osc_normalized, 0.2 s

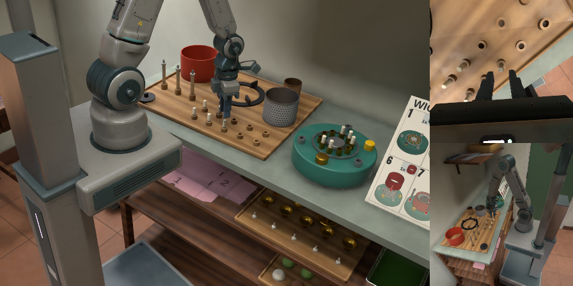R 399 -66 86, 1 -1 -100, -49 -87 0, 26. Base. Camera -450 -823 786, 59 55 -59, 71 -71 4

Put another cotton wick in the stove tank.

[0.006, -0.001, -0.072, 0.016, 0.010, 0.013, 0.52, 0.000, 0.000, 0.000]
